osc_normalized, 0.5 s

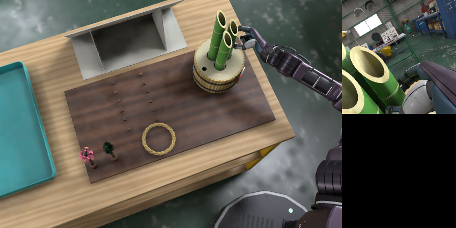R 383 -589 233, 93 11 -34, 12 -99 0, 30, tips 13 19 104, 20 61 105, 4 61 105, -9 36 47, -18 35 43. Base. Camera 457 68 1354, 6 -31 -95, -98 -21 1

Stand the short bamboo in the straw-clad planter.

[0.003, 0.000, -0.123, 0.000, 0.000, 0.000, 0.64, 0.000, 0.000, 0.000, 0.000, 0.000, 0.000, 0.000, 0.000, 0.000, 0.000, 0.000, 0.000, 0.000, 0.000, 0.000, 0.000, 0.000, 0.000]
